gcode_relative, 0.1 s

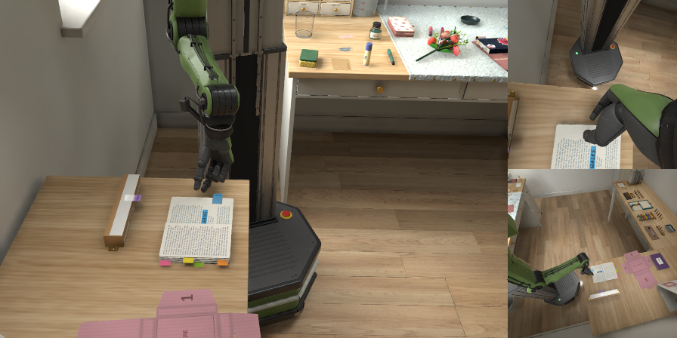R 357 -259 34, 42 -53 -74, -49 55 -67, 12, tips 15 28 124, 15 66 126, 6 43 74, -10 40 66. Base. Camera 1324 -504 827, -75 29 -60, 34 94 3

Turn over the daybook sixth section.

G91 G1 X-1.2 Y-1.0 Z-0.1 A0.1 B-1.3 C-0.6 S11.8
